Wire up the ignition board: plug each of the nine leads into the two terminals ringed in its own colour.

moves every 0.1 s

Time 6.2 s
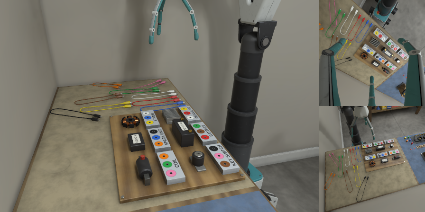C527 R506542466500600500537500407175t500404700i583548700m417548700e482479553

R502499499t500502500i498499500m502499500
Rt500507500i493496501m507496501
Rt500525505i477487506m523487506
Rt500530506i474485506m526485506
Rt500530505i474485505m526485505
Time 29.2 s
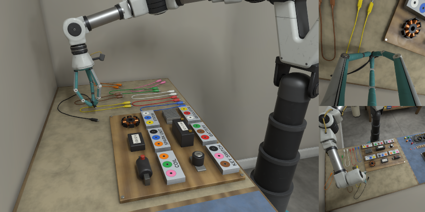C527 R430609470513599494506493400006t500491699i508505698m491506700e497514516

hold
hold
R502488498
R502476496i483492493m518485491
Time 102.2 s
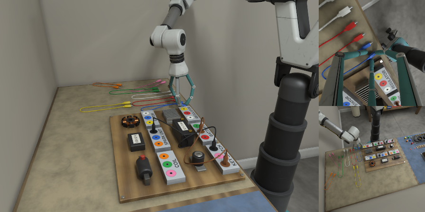C527 R523621491515599503569492428027t500478699i515509698m482510699e538502559

Ri500500501m497506501
Rm495507501
R502502499m495507501
Rt500502501m504501501
Rm505501501
Rt500503501m504501501
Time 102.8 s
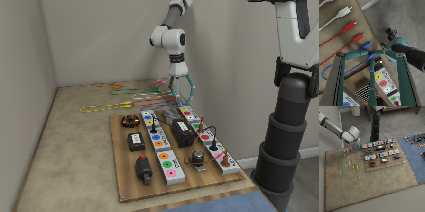C527 R524621491515599503569492428024t500479700i515508698m486511700e538502559

Rt500504500m502501500
Rt500505500
Rt500505500i500501501
Rt500505500
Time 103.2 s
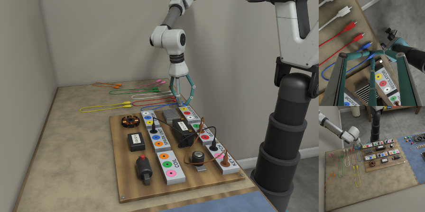C527 R524621491515599503569492428020t500485700i515508698m486511700e538502559

Rt500505499
hold
hold
R501500500t500503499
R501498500t500504499
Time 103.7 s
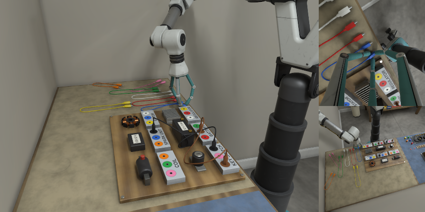C527 R524621491515599504569492428018t500488700i515508698m487512700e538502559

Rt500505499
Ri500499500
Ri500499500
hold
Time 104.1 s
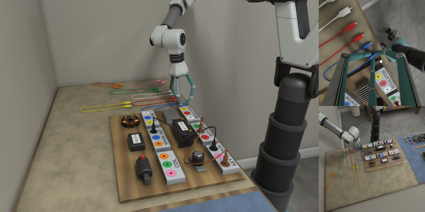C527 R524621491515599503569492428016t500491699i515509698m487512700e538502559

hold
Rt500495501m503494500
Rt500494501m502493500
Rt500494501m501492500
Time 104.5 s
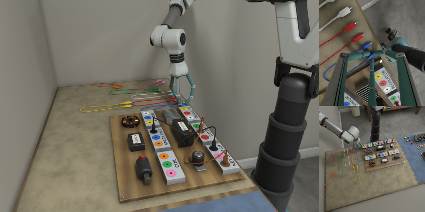C527 R524621491515599503569492428017t500486700i515508698m488507700e538502559

Rt500499500i500501500m503493499
Rt500503499m505494498
Rt500505499m507496497
hold
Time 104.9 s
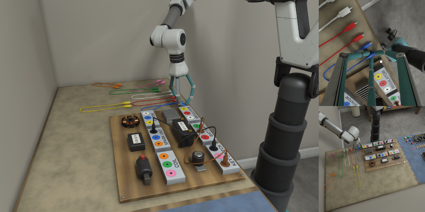C527 R524621491515599503569492428016t500486700i515509698m489504700e538502559

hold
Rt500504499m502502500
Rt500506499m503503500
Rt500507499m504503500
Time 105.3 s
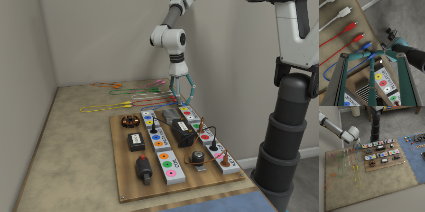C527 R524621491515599503569492428015t500489700i516510698m490508700e538502559

Rm505500499
Rt500504498i499500500m505496498
Rt500501498i499500500m505492497
R501498499
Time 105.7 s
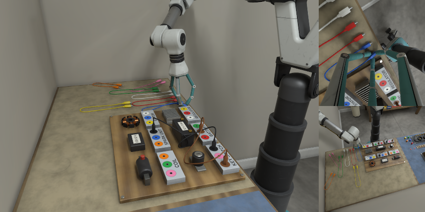C527 R524621491515599503569492428015t500490699i517510699m490508700e538502559

R501494499
R501488499
R499483499t500500501m500498500
R498481498t500501501m500497500
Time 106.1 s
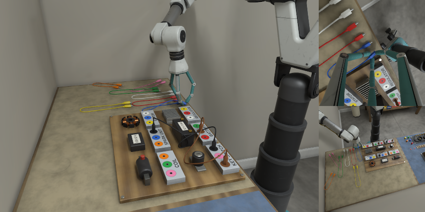C527 R523617491515599503569492428016t500488700i516510699m490507700e540501560

R498486499t500502501m500495500
Rm502495499
Rt500503499m504494498
R501498499t500504498m505495498
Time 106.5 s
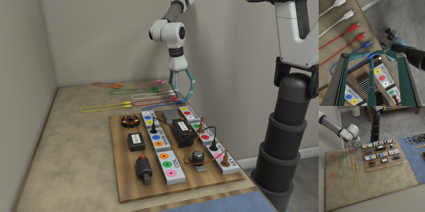C527 R523615491515599503569492428015t500489700i516510699m489505700e541501561

hold
hold
hold
Rt500500499i498497501m502501499
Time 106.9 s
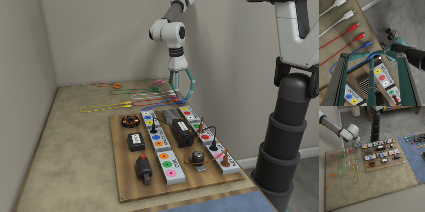C527 R523614491515599503569492428015t500489700i516510699m489505700e541501561

Rm503502499
Rm504502498
Rt500502500i497498501
Rt500502501m503498499
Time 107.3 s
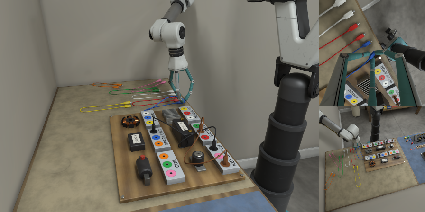C527 R523614491515599503569492428013t500489699i515508701m492508699e541501561

Rt500503501i496499501m502496500
hold
hold
hold
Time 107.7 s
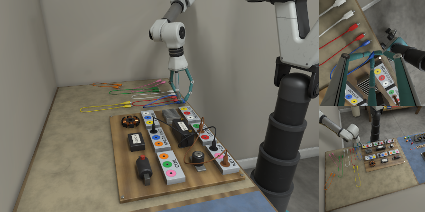C527 R523614491515599503569492428012t500489701i513508702m491507700e541501561

hold
R499494499t500506498i492495497m504496499
R497489498t500511496i485491494m511493496
R495484497t500516494i480488491m517489492
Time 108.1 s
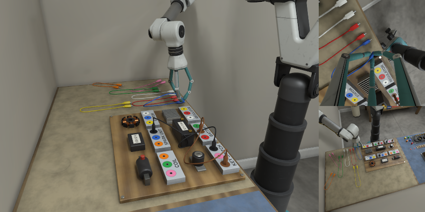C527 R522613490515599503569492428008t500491700i509506700m491506700e542501561

R494483497t500517493i481489491m521487490
R496487498t500515494i483490492m519488491
hold
Rm518487491
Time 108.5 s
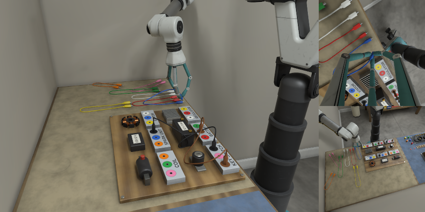C527 R520609490515599503569492428007t500492699i509506700m492507700e543501561

hold
hold
R498489498
R494477496
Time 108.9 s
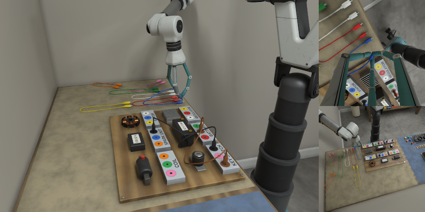C527 R520608490515599503569492428007t500492699i509506700m492507700e543501561

R488462494i483491493m518486491e508502503
R484451492
R478443490500500501500
R473440489500500502500
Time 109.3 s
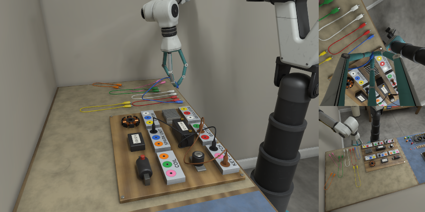C527 R514592488514599503569493428007t500492699i509506700m492506700e544501562

R465440486499500503500t500516494i481490492m520484489
R460443484499500503500t499515495i482491493m519485490
R454449483499500504500t499517493i480489491m522484488
R449454481499500504500t499519493i478488490m524483487
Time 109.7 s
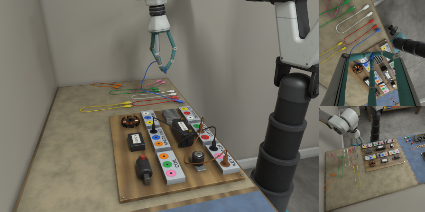C527 R500574483510599502569494428006t500492699i509506700m492506699e537500559

R445461480499500504500t499520492i476487489m525482486
R442465478499500505500t499519492m524482487
R442467477499500505500t499519492i477487489
R443466476498500506500
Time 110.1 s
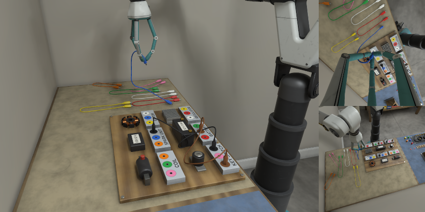C527 R480563476506600501569497428006t500492699i508506700m491506699e525498551

R445464475498500506500t499513495i484492493m517487491
R447462474498500506500t499513495
R449460472499500506500t499514495m519486490e470483469
R451458471499500506500t499514495i485491494e471481468
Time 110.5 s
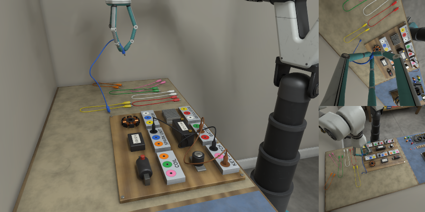C527 R461551467500600499569499428007t500492699i508506700m491506699e513495541

R453456470499501507500e473479467
R455454470498501507500e475480466
R456453469498500507500
R457454468498500507500
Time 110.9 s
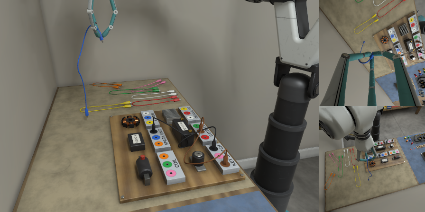C527 R445536457493600497569502427007t500492699i509506700m491506699e504488529

R456457465498500507500
R458465463498500507500t499514495i486491494m520486490
R467492464499500506500
R478522466499500506500t499515495i484491494m522485489
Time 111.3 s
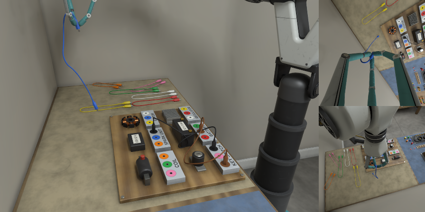C527 R431528445487599495569505427007t500492699i509506700m491506699e497482515

R485547471498501506500t499515495
R491558477498501506500t499515495i485491494
R509556487498500506500t499515495
R531549498498500506500t499516494i483490493m523484488e513519531
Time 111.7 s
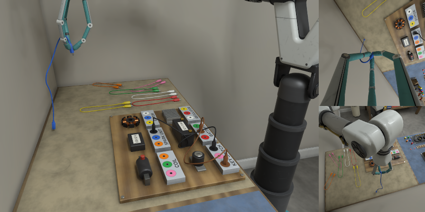C527 R429546438481598494568508427007t500491700i509506700m491506699e495488513

R552536508498500506500t499516494e522513544
R565527514498500505500t499516494i484491493
R568524516498500504500t499517493i482490492m524484487
R567527516498500503500t498519493i480489491m526482486
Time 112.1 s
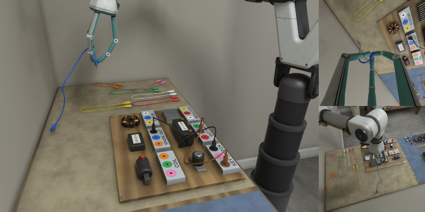C527 R448556443474596492567511427006t500492699i509506700m492506699e502492527

R562535515499500503500t498520492i479488490m527482485
R556543514499500503500t498519492m525483486
R548551511t498519492
R541557509499500502500t498519493
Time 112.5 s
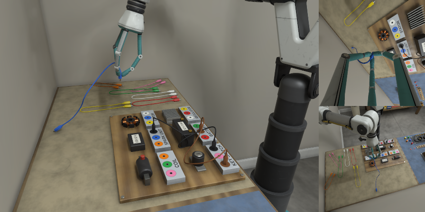C527 R465571447471595491566513426006t500492699i509506700m492506699e510497538

R536560508t498519493
R535560507t498519493
R534555507t498519493
R533548506t498519493i480488491
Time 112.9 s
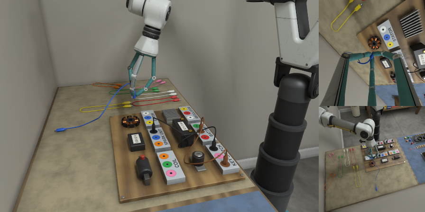C527 R476591449470595490566513426006t500492699i509506700m492506699e513501541

R530539506t498519492e505505505
R527531505t498519492e504503504
R522522505t498519492m525482486
R518516503t498519493
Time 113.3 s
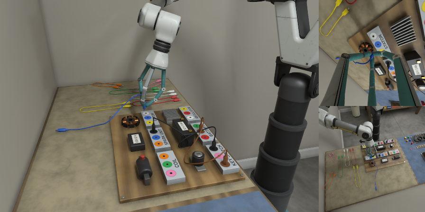C527 R484601451470595490566513426006t500492699i509506700m492506699e514503542

R512509502t498519492
Rt498519492i480489491
Rt498519492
Rt498519492
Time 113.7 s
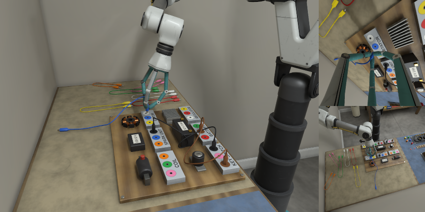C527 R486603452470595490566513426006t500492699i509506700m492506699e514503542

Rt498519493
Rt498519493
Rt498519493
Rt498519492
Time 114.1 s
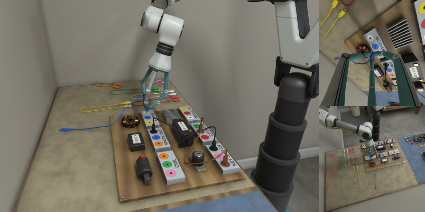C527 R486603452470595490566513426006t500492699i509506700m492506699e514503542

R501499500t498519492
R501505502502500499500t498519492
R502511505503501499500t498519493
R502514505503501499500t498519493
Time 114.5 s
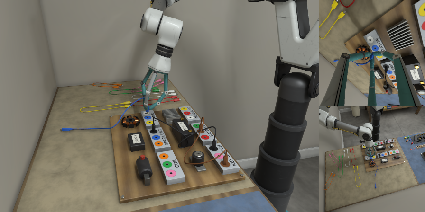C527 R486605453471595492566514426006t500492699i509506700m492506699e514503541

R502513503t498519493
R502510501t498519492
R502509501t498519492
R501508500t498519492m525481486
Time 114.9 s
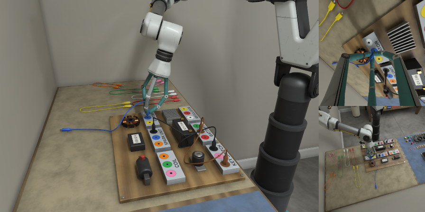C527 R486609454471595493566514426006t500492699i509506700m492506699e513505540

R501508500t498519493
Rt498519493
Rt498519493
Rt498519493
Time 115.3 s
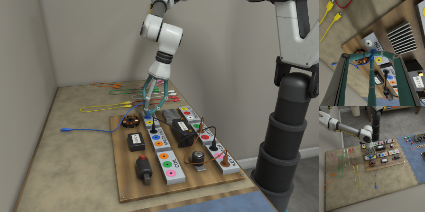C527 R486611454471595493566514426006t500492699i509506700m492505699e512505540

Rt498519493
Rt498519493
Rt498519492
R501503499t498519492
R501505499t498519492
R502507499t498519493
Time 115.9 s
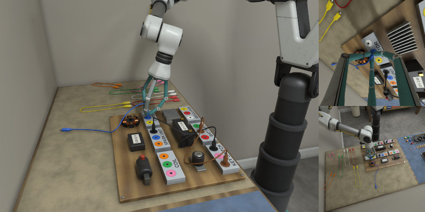C527 R486611454471595493566514426006t500491699i508506700m491505699e512505539

R502508500t498519493i481490492
R501508500t498519493
Rt498519493
Rt498519492
